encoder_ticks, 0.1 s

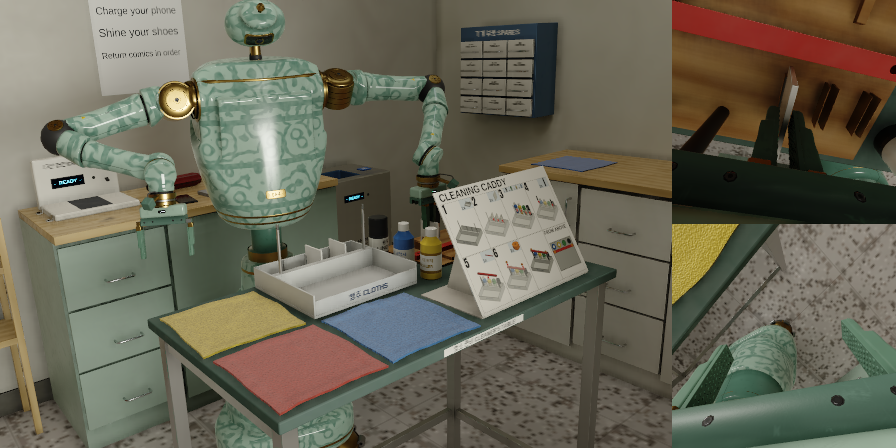R joints 13 81 -45 140 72 -87 104, 273 -333 114, 16 -4 -99, -29 -96 0, 110. L joints 62 89 -99 120 83 -66 72, 269 431 71, 0 1 -100, 27 -96 -1, 11. Torso joints 413. Base. Camera 1879 -486 610, -90 35 -27, 37 93 -5
2193,2966,1541,3641,2865,1057,3226,110,2758,3060,917,3413,2997,1301,2871,11,413,0,0,2048

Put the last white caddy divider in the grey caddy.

2193,2966,1541,3641,2865,1057,3226,110,2758,3060,917,3414,2998,1301,2871,0,413,0,0,2048
